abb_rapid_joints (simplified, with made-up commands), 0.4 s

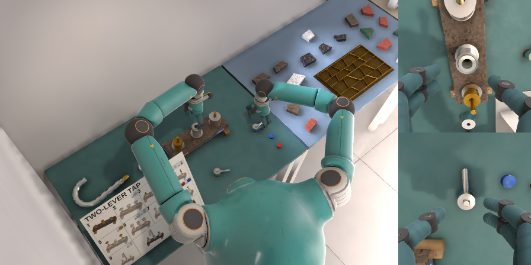R joints 88 55 -78 88 -91 79 26, 525 -193 68, 0 0 -100, -90 -44 0, 50, tips 0 -34 146, 12 33 147, -12 33 147. L joints 112 44 -93 81 -73 79 -110, 536 86 171, 1 0 -100, -97 -23 -1, 62, tips 0 40 145, 12 -39 146, -12 -39 146. Torso joints 464. Base. Camera -348 316 1545, 51 -14 -85, -26 -97 1
T_ROB_R: MoveAbsJ [87.9,55.1,-77.8,88.3,-91.3,79.3,25.9], v10, fine, tool0;
T_ROB_R: g_MoveTo 49.6;
T_ROB_R: Set_thumb [0.0,-34.0,145.5];
T_ROB_R: Set_index [11.5,32.6,146.8];
T_ROB_R: Set_middle [-11.5,32.7,146.7];
T_ROB_L: MoveAbsJ [111.8,44.3,-92.5,80.8,-73.3,78.6,-109.9], v10, fine, tool0;
T_ROB_L: g_MoveTo 61.9;
T_ROB_L: Set_thumb [0.0,39.9,145.3];
T_ROB_L: Set_index [11.5,-39.0,146.4];
T_ROB_L: Set_middle [-11.5,-39.2,146.2];
Set_torso [463.7];
Set_base [0.0,0.0,0.0];

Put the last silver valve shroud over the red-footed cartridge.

T_ROB_R: MoveAbsJ [87.8,55.0,-77.9,88.2,-91.4,79.3,25.9], v10, fine, tool0;
T_ROB_R: g_MoveTo 50.1;
T_ROB_R: Set_thumb [0.0,-33.6,145.5];
T_ROB_R: Set_index [11.5,32.8,146.8];
T_ROB_R: Set_middle [-11.5,32.6,146.6];
T_ROB_L: MoveAbsJ [107.8,63.2,-95.4,98.2,-76.8,74.2,-112.6], v400, fine, tool0;
T_ROB_L: g_MoveTo 62.6;
T_ROB_L: Set_thumb [0.0,40.2,145.3];
T_ROB_L: Set_index [11.5,-39.4,146.4];
T_ROB_L: Set_middle [-11.5,-39.6,146.3];
Set_base [0.1,-0.1,0.0];
